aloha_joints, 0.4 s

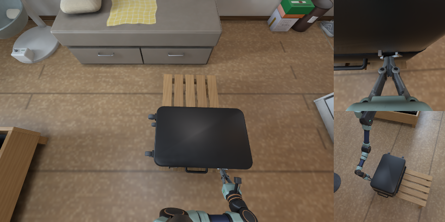R joints 45 23 53 46 -82 -102, 432 -205 409, 48 52 -71, 73 -68 0, 0. Torso joints 34. Base. Camera 237 42 1210, 24 27 -93, 75 -66 0
[0.794, 0.401, 0.920, 0.798, -1.426, -1.775, 0.00, 0.034, 0.000, 0.000, 0.000]

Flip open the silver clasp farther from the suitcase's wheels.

[0.790, 0.469, 0.750, 0.810, -1.349, -1.846, 0.00, 0.034, 0.000, 0.000, 0.000]
